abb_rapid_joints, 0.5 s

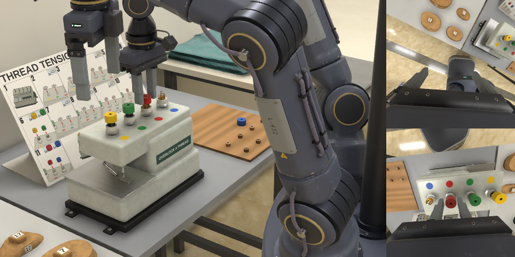R joints -23 27 -9 82 -16 77 -141, 494 -151 239, 0 0 -100, 36 93 0, 33. L joints -16 14 4 62 -21 110 14, 424 222 430, 0 0 -100, 0 -100 0, 110. Torso joints 400. Base. Camera -12 1118 808, 27 -86 -43, -96 -28 -3
T_ROB_R: MoveAbsJ [-22.8,27.4,-9.3,81.6,-15.7,76.7,-140.5], vmax, fine, tool0;
T_ROB_R: g_MoveTo 33.1;
T_ROB_L: MoveAbsJ [-16.1,13.8,4.2,62.1,-21.1,110.0,14.0], vmax, fine, tool0;
T_ROB_L: g_MoveTo 110.0;
Set_torso [400.3];
Set_base [0.0,0.0,0.0];

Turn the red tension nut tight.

T_ROB_R: MoveAbsJ [-22.8,27.4,-9.3,81.6,-15.6,76.8,-140.6], vmax, fine, tool0;
T_ROB_R: g_MoveTo 18.1;
